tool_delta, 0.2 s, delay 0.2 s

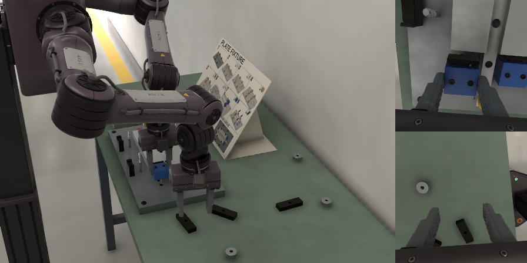R -6 796 996, -1 100 0, -98 -1 -18, 57. L -111 873 1295, 0 100 0, 94 0 33, 43. Base. Camera 963, 0 50 86, 100 0 0

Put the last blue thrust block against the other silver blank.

R500500500 L503499510499500500490 B500500500
